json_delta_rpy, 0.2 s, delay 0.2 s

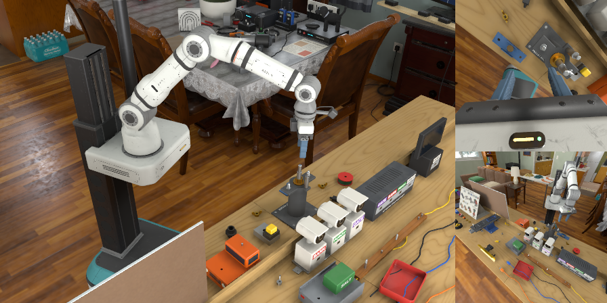R 682 64 232, -1 0 -100, 41 -91 0, 57. Base. Camera 1039 -1200 1127, -37 73 -57, 90 44 -1

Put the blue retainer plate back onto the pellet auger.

{"arm": {"position": {"x": -6.6, "y": 23.1, "z": -31.0}, "rotation": {"roll": 0.4, "pitch": 0.2, "yaw": 8.0}}}
